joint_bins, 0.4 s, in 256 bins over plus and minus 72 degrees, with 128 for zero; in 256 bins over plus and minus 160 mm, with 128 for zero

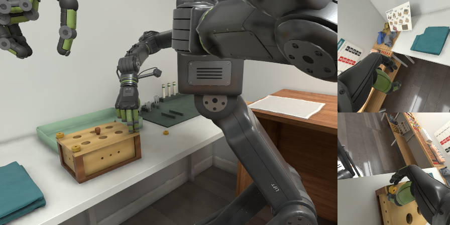R joints 81 30 -104 122 82 -43 -15, 275 21 884, 0 -1 -100, -25 97 0, 30, tips 15 24 124, 24 67 125, 6 71 125, -10 42 59, -22 41 53. L joints 94 125 -48 128 101 -93 26, 206 483 1180, 0 0 -100, -94 -35 0, 34, tips 15 -23 124, 23 -71 126, 6 -71 125, -10 -40 66, -22 -39 60. Torso joints 436. Base. Camera -26 768 1192, 22 -92 -31, -97 -22 -3

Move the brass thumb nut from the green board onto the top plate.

124 113 137 103 172 94 44 82 128 129 128 128 128 128 128 128 128 128 128 131 128 127 132 128 128 128 128 128 128 128 89 128 128 128 128 128 128 128 128 128 128 128 128 128 128 128 128 128 128 128
